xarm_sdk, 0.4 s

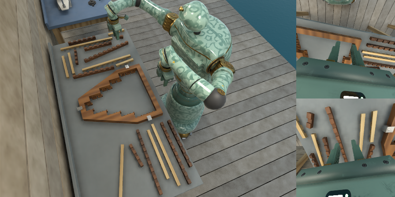R 416 -423 153, 0 0 -100, -1 100 0, 32. L 378 102 208, 0 -1 -100, 21 98 -1, 30. Base. Camera 795 593 1080, -28 -43 -86, -85 53 1
right.set_servo_cartesian([415.7, -423.0, 152.8, -179.9, -0.1, -179.4])
right.set_gripper_position(247)
left.set_servo_cartesian([377.7, 102.2, 208.3, -179.7, 0.3, 167.9])
left.set_gripper_position(234)
base.move(0.0, 0.0, 0.0)

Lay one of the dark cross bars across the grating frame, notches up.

right.set_servo_cartesian([442.1, -436.5, 128.7, -179.8, 0.0, -179.4])
left.set_servo_cartesian([400.1, 195.0, 165.0, -179.8, 0.2, 158.0])
base.move(0.1, -0.1, 0.0)
